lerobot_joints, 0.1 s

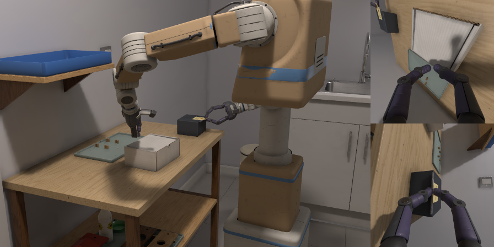R joints 20 47 -69 33 32 57 83, 434 -440 81, 75 59 -29, 34 3 94, 0, tips 0 -6 146, 0 7 146. L joints 77 20 -111 68 -24 11 72, 506 58 139, 22 -61 -77, -26 72 -64, 4, tips 0 11 146, 0 -10 146. Torso joints 650. Base. Camera -294 1259 574, 43 -86 -27, -89 -45 0
{"right_j1.pos": 19.8, "right_j2.pos": 46.6, "right_j3.pos": -68.7, "right_j4.pos": 32.9, "right_j5.pos": 31.7, "right_j6.pos": 57.1, "right_j7.pos": 82.8, "right_grip.pos": 0, "right_thumb_x.pos": 0.0, "right_thumb_y.pos": -5.8, "right_thumb_z.pos": 145.7, "right_index_x.pos": 0.0, "right_index_y.pos": 7.5, "right_index_z.pos": 146.4, "left_j1.pos": 77.1, "left_j2.pos": 20.0, "left_j3.pos": -110.7, "left_j4.pos": 68.3, "left_j5.pos": -24.1, "left_j6.pos": 10.9, "left_j7.pos": 72.4, "left_grip.pos": 3, "left_thumb_x.pos": 0.0, "left_thumb_y.pos": 10.7, "left_thumb_z.pos": 146.3, "left_index_x.pos": 0.0, "left_index_y.pos": -9.8, "left_index_z.pos": 146.2, "t1.pos": 650.1, "forward.pos": 0.0, "left.pos": 0.0, "turn_left.pos": 0.0}

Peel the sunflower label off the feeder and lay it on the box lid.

{"right_j1.pos": 19.7, "right_j2.pos": 50.1, "right_j3.pos": -71.0, "right_j4.pos": 38.6, "right_j5.pos": 33.0, "right_j6.pos": 53.6, "right_j7.pos": 84.1, "right_grip.pos": 0, "right_thumb_x.pos": 0.0, "right_thumb_y.pos": 2.5, "right_thumb_z.pos": 141.8, "right_index_x.pos": 0.0, "right_index_y.pos": -4.8, "right_index_z.pos": 140.5, "left_j1.pos": 77.1, "left_j2.pos": 20.1, "left_j3.pos": -110.7, "left_j4.pos": 68.4, "left_j5.pos": -24.1, "left_j6.pos": 10.8, "left_j7.pos": 72.4, "left_grip.pos": 4, "left_thumb_x.pos": 0.0, "left_thumb_y.pos": 11.4, "left_thumb_z.pos": 146.5, "left_index_x.pos": 0.0, "left_index_y.pos": -9.7, "left_index_z.pos": 146.3, "t1.pos": 650.1, "forward.pos": 0.1, "left.pos": 0.0, "turn_left.pos": 0.0}
